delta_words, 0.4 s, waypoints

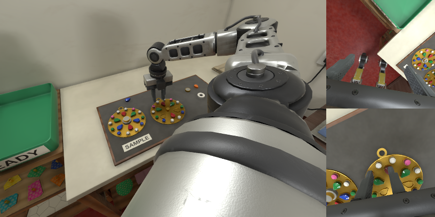R -21 417 485, 0 100 0, 93 0 36, 32. L -360 162 141, 0 100 0, 50 0 87, 110. Base. Head -60 45. Camera 1251, 0 71 71, 100 0 0

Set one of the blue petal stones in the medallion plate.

R left 82 up 3 away 14 cw 34 L right 0 B500500500 E500500
